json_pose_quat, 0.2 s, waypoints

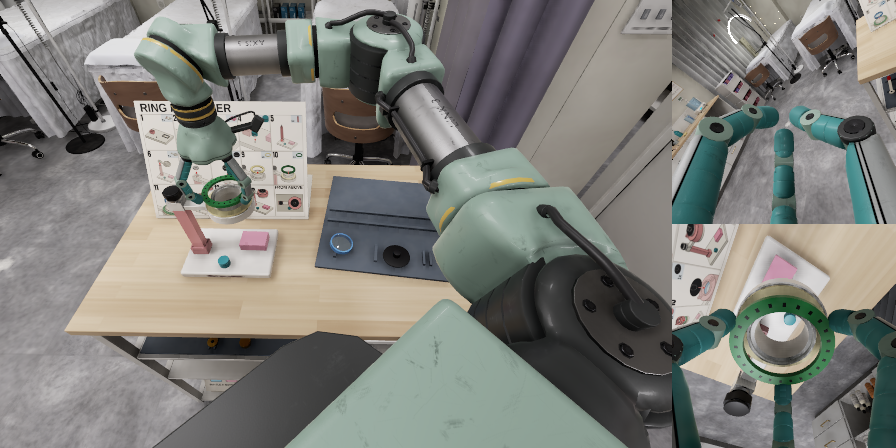R 556 -164 1026, 1 0 -100, -76 65 -1, 85, tips 0 -52 147, 43 24 146, -44 24 146. L 256 475 1121, 96 -27 -10, -28 -94 -18, 12, tips 0 14 147, 12 -7 146, -13 -7 146. Base. Head -40 49. Camera 83 -49 1422, 50 -42 -75, -64 -77 0
{"right": {"position": [0.556, -0.164, 1.026], "rotation": [0.002, -0.416, 0.909, -0.003], "gripper": 0.085, "thumb": [0.000, -0.052, 0.147], "index": [0.043, 0.024, 0.146], "middle": [-0.044, 0.024, 0.146]}, "left": {"position": [0.256, 0.475, 1.121], "rotation": [0.029, 0.721, -0.167, 0.672], "gripper": 0.012, "thumb": [0.000, 0.014, 0.147], "index": [0.012, -0.007, 0.146], "middle": [-0.013, -0.007, 0.146]}, "base": [0.000, 0.000, 0.000], "head": [-0.697, 0.851]}

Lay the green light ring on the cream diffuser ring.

{"right": {"position": [0.558, -0.165, 1.016], "rotation": [0.004, -0.415, 0.910, -0.001], "gripper": 0.070, "thumb": [0.000, -0.046, 0.146], "index": [0.032, 0.019, 0.145], "middle": [-0.032, 0.017, 0.145]}, "left": {"position": [0.255, 0.476, 1.122], "rotation": [0.030, 0.722, -0.166, 0.671], "middle": [-0.012, -0.007, 0.146]}}
